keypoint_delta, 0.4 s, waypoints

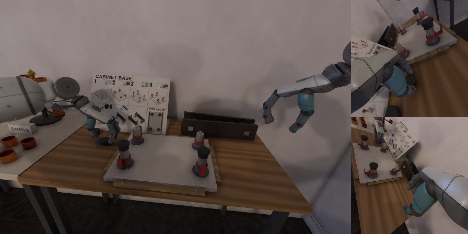R 362 218 460, -1 100 0, -58 -1 81, 52, tips 21 22 153, 34 94 155, 9 94 155. L -302 406 599, 0 100 0, -99 0 -14, 35, tips 21 -30 153, 34 -86 155, 9 -85 154. Camera 436, 2 43 90, 100 -5 0

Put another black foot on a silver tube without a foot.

R500500500503500496498500503t500500500 L500487500515500502485500498t503478494i498513497m500510497
